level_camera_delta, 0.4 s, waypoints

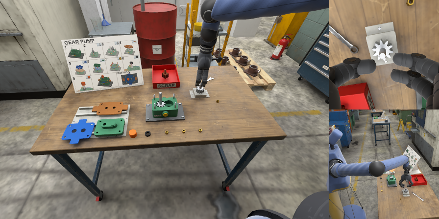R 198 497 717, 0 100 0, -17 0 -98, 24, tips 0 -24 159, 15 23 160, -15 22 160. Base. Head -12 45. Camera 587, 0 71 71, 100 0 0

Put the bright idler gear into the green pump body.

R503530503500500500501t500500500i500500501m500500500
